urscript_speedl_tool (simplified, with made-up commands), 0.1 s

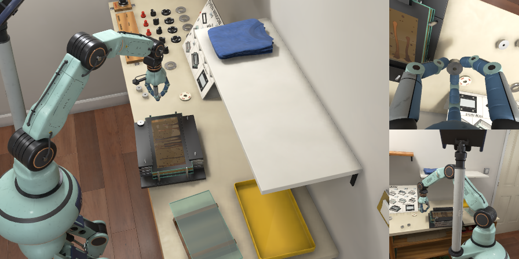R -198 1368 1481, 0 100 0, 1 0 100, 22, tips 0 -19 146, 18 10 146, -16 10 146. Base. Camera 1491, -2 73 68, 100 3 0

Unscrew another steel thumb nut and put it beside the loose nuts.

speedl(in_tool([0.153, 0.060, 0.003, -0.07, 0.01, 2.02]), a=5)
rq_move(242)
set_thumb([0.000, 0.000, 0.000])
set_index([0.000, 0.000, 0.000])
set_middle([0.000, 0.000, 0.000])
set_base([0.000, 0.000, 0.00])
